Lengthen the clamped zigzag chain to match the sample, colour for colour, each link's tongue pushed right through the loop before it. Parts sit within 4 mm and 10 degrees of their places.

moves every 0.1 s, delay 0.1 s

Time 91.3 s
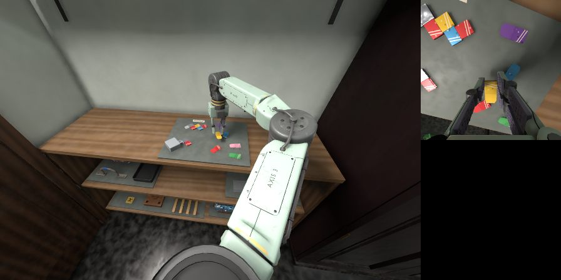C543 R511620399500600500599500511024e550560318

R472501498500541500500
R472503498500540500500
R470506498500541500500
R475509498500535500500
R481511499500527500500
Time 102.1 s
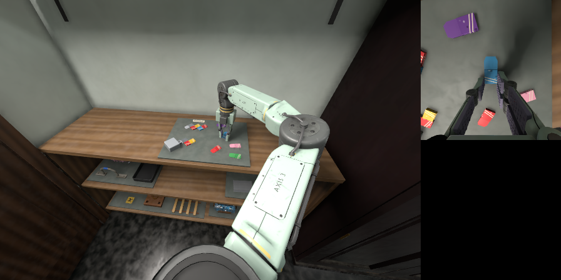C543 R522627397500600500593500462024e556561314

R486484490500486500500
R473490482500475500500
R461496473500464500500
R454500468500457500500
R451504466500454500500
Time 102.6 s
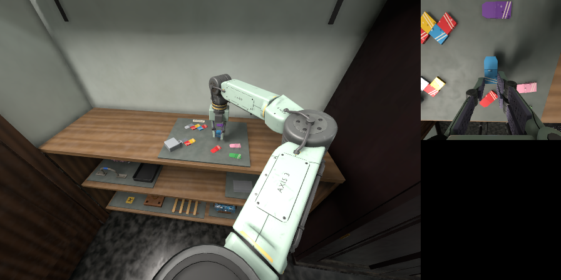C543 R511620390500600500600500497024e557557312

R456509470499459500500
R466513477499469501500
R481512487499481501500
R492506494
hold
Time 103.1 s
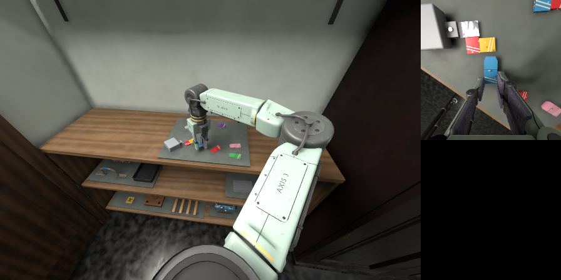C543 R491625376500600500582500557024e556560313

hold
R500500500500500500500
R501501501500499500500
R502503502500498500500
R502504503500498500500
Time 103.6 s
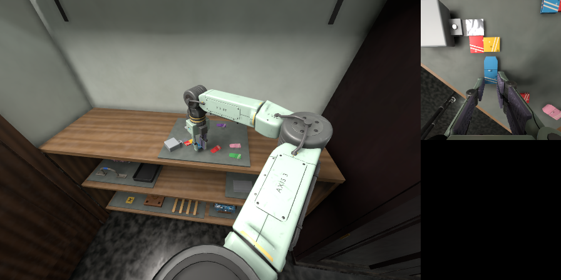C543 R491625376500600500580500559024e556560313

R500504504
R497503504
R496502504
R497501504
R497500504
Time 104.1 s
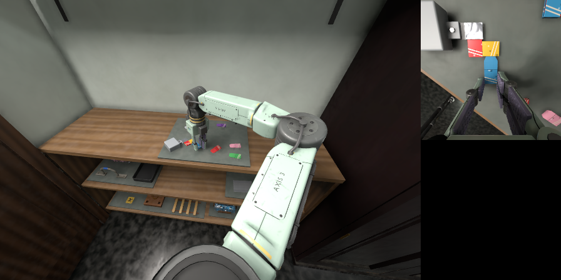C543 R490627378500600500580500561024e555561315

R497500504
R497500504
R497500504
R496500505
R497500505
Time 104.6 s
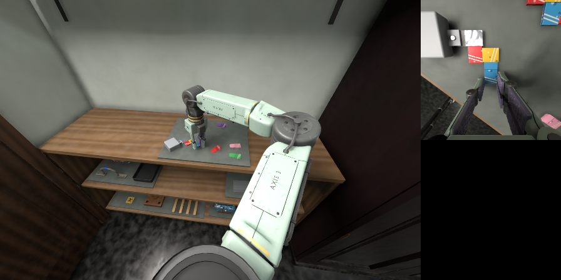C543 R489627380500600500580500560024e552561316

R497500504
R497500504
R496500504
R497500503
R499500502
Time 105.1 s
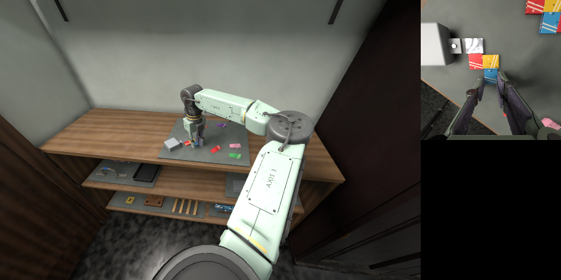C543 R487627383500600500580500560024e550562318

R500500501
hold
hold
R500500500500500500512
hold
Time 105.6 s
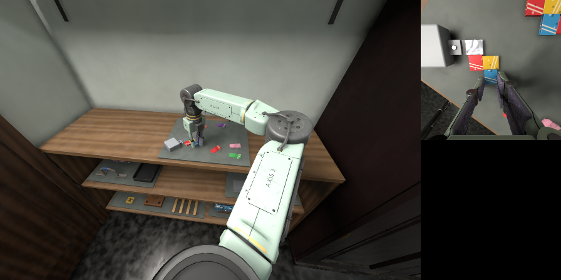C543 R487627383500600500580500560024e550562319

hold
hold
hold
hold
R500498500
R500491500
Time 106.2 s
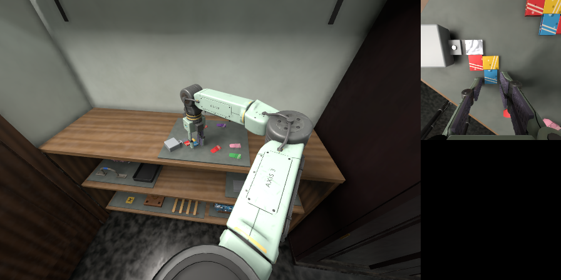C543 R487627383500600500580500560036e550562319

R501485500500497500500
R506485499500490500500
R512489498500480500500
R520493498500468500500
R525496498500460500500
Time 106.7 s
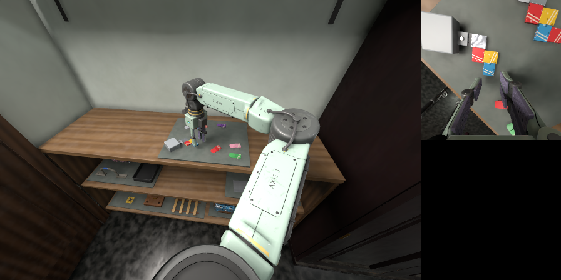C543 R489621383500600500569500572036e551560317

R527498497500456500500
R527500497500455500500
R526500497500455500500
R526501497499456500500
R527503497499456500500
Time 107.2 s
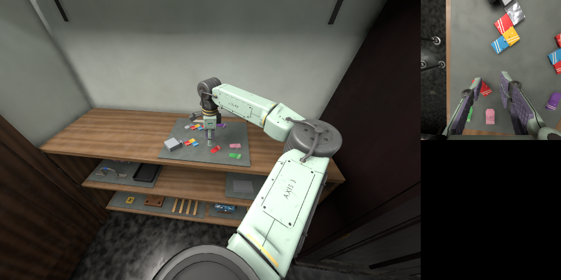C543 R504620381500600501489499599036e560563311

R525504498500458500500
R519504498500467500500
R512504499500478499500
R507503499500489499500
hold
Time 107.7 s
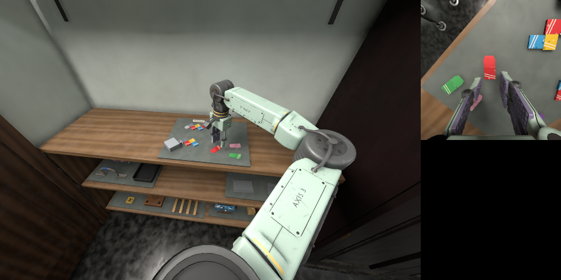C543 R515622380500600500436500576036e566567306

R500500500500500500500
hold
R499502500
R499509500500499500500
R499515500
R499513500
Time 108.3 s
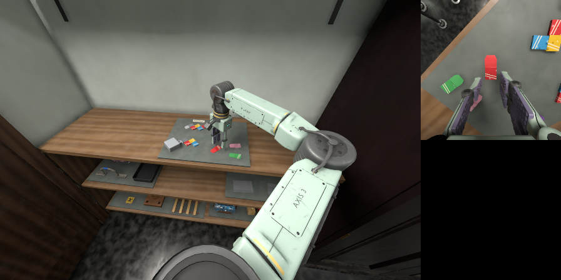C543 R515623380500600500435500576036e567568306

R500506500
R500502500
hold
hold
R500500500500500500486
hold
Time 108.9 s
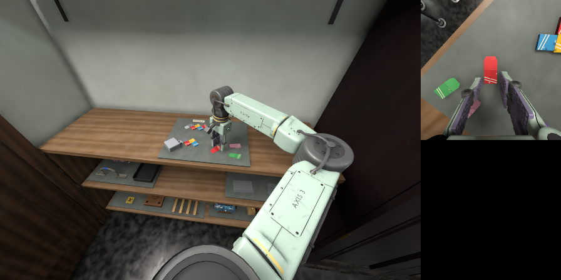C543 R515627380500600500434500575036e567570306

hold
hold
hold
hold
R500497500
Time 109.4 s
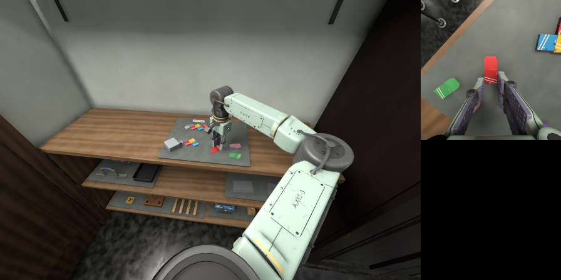C543 R515627380500600500434500575024e567570306

R500488500
R498480502
R491482509
R482491518500502500500
R472500530500503500500
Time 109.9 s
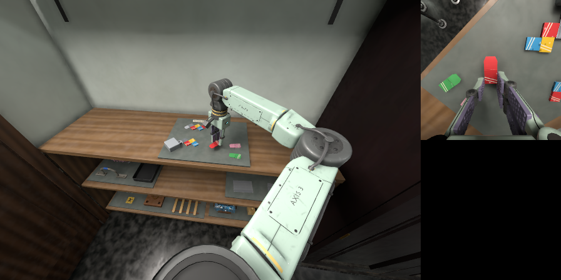C543 R513621381500600500434500575024e565567308

R467506535500503500500
R472512529500503500500
R482514519
R492509509501501500500
R497503502
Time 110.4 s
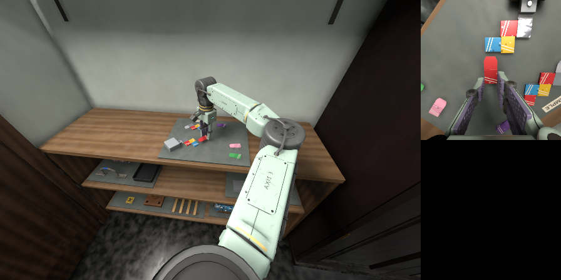C543 R499624396500600499438501579024e549569321

hold
hold
R500501500
R500503500
R499504499500501500500
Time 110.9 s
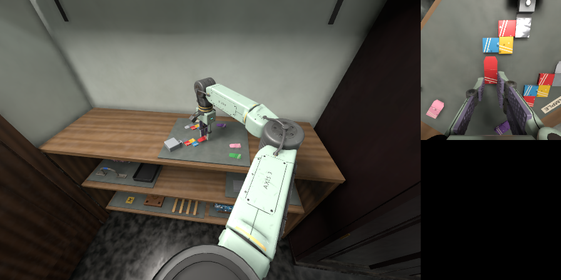C543 R499625396500600500439500579024e548569321

R498504499
R497503498
R497502497
R496501496
R496500496
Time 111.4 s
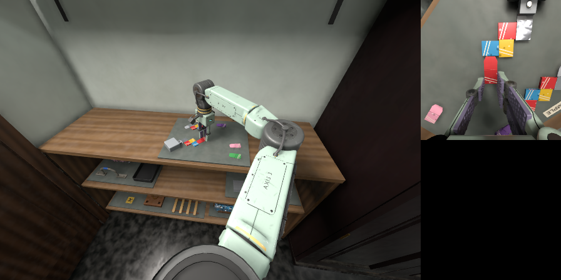C543 R497627395500600500439500579024e549570321

R496500497
R496500497
R496500497
R495500496
R496500497
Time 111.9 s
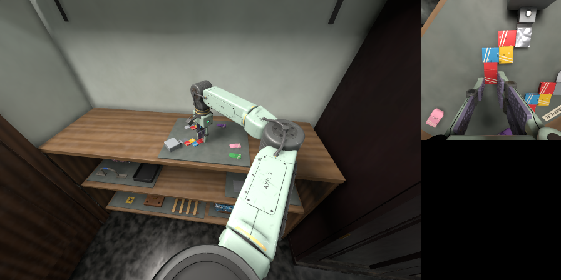C543 R495627393500600500439500579024e549570321

R496500497
R496500497
R495500496
R496500497
hold
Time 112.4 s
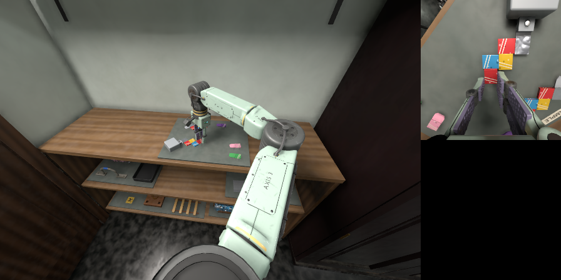C543 R493627392500600500439500579024e549570321

hold
R500500500500500500511
hold
hold
hold
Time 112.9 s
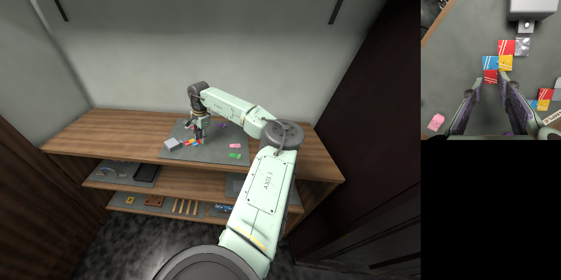C543 R492627391500600500439500579034e549569321

hold
R500495500
R500488500
R499475498
R498463495
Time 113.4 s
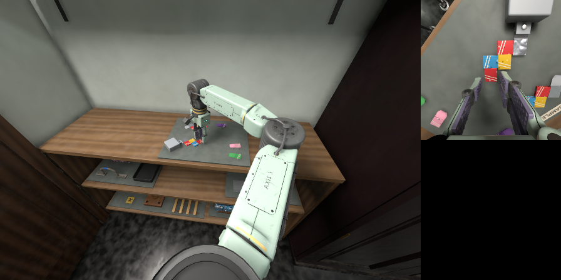C543 R492623391500600500439500579035e549568321

R496457490
R494456485
R493464485
R494472487
R496484492
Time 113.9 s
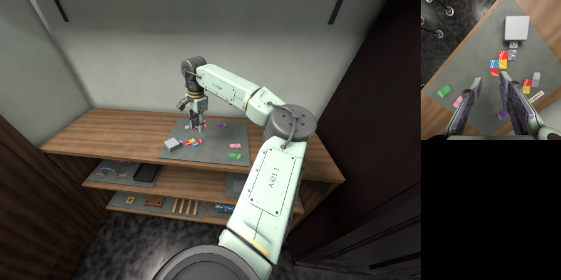C543 R490604386500600501439499579035e548558318

R499494497
hold
hold
hold
R500500500
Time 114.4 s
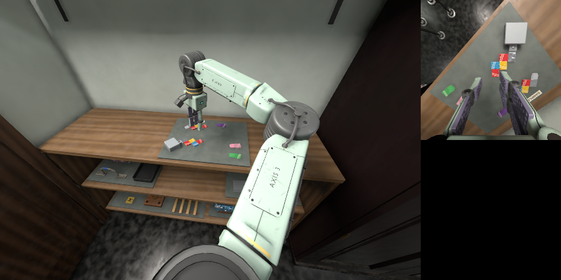C543 R489599384500600500439500579035e548555317

hold
hold
hold
hold
hold
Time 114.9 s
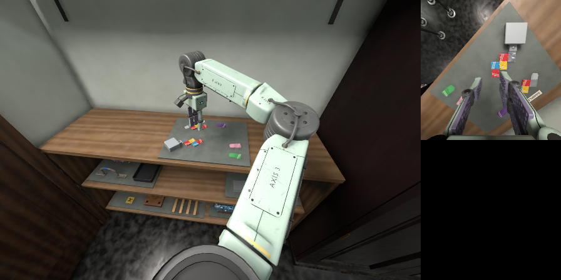C543 R489599384500600500439500579035e548555317

done
